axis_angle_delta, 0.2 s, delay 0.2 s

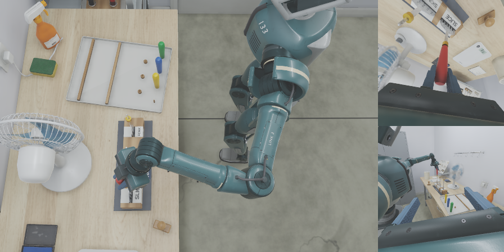R 275 -286 1283, 27 96 -7, 93 -25 27, 110. L 468 584 1194, 43 28 -86, -57 82 -2, 25. Base. Camera 267 732 2235, 3 -32 -95, -99 -17 3

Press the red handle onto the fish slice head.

right position: 0.0 0.0 0.0
left position: 0.1 0.0 -1.9; gripper: 0.0
base: 0.0 0.0 0.0
